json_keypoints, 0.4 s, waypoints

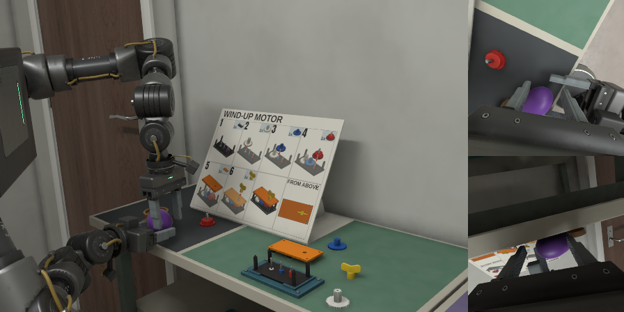R 405 54 825, 67 72 -16, -73 68 2, 80. L 434 49 849, 3 -1 -100, -73 -69 -2, 60. Camera 404 -1105 1271, 17 96 -23, 98 -18 -6
{"right": {"points": [324.2, -33.0, 844.1, 441.4, 19.6, 824.6, 368.5, 87.9, 826.2]}, "left": {"points": [431.0, 49.5, 969.3, 405.3, 21.2, 848.7, 463.4, 76.2, 850.0]}}

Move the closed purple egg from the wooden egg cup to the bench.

{"right": {"points": [318.1, -41.7, 845.8, 434.2, 11.6, 826.4, 364.5, 77.5, 827.4]}, "left": {"points": [432.8, 44.7, 968.8, 395.1, 18.8, 848.3, 466.9, 79.4, 849.4]}}
